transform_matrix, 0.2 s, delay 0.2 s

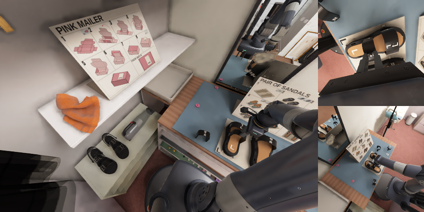R 466 -60 132, 0 0 -100, 100 -1 0, 18. Base. Camera -2 196 708, 49 34 -80, 58 -82 0
matrix: 0.014 1.000 0.003 0.466 1.000 -0.014 -0.001 -0.060 -0.001 0.003 -1.000 0.132; gripper: 0.018
base: 0.000 0.000 0.000

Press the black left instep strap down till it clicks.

matrix: 0.014 1.000 0.004 0.465 1.000 -0.014 -0.001 -0.061 -0.001 0.004 -1.000 0.135
